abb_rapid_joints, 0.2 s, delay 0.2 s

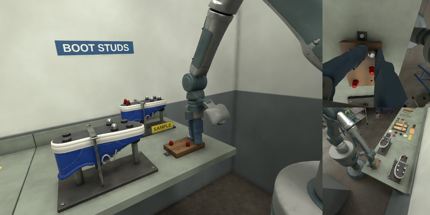R joints 13 33 116 2 36 -80, 481 -102 34, -8 4 -100, -91 41 9, 23. Torso joints 135. Camera 88 420 353, 74 -63 -25, -66 -75 -7
MoveAbsJ [13.3,32.5,116.0,1.7,36.2,-80.2], vmax, fine, tool0;
g_MoveTo 23.0;
Set_torso [134.6];

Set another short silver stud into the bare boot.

MoveAbsJ [13.3,32.8,116.0,1.7,36.0,-80.1], vmax, fine, tool0;
g_MoveTo 10.0;
